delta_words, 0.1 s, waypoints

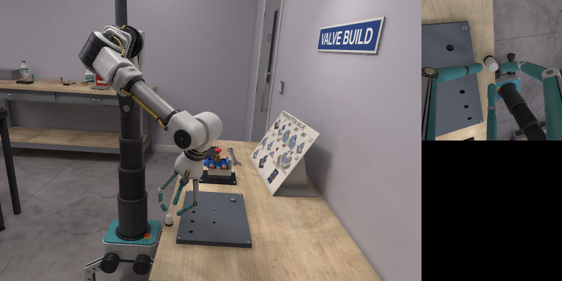R -86 477 787, -28 94 20, -77 -34 54, 36, tips 0 -24 199, 21 12 200, -22 13 200. Base. Camera 1431, 2 31 95, 100 -6 0

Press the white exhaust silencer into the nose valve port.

R right 0 tipaway 0 close 1i500500500m500500500 B500500500
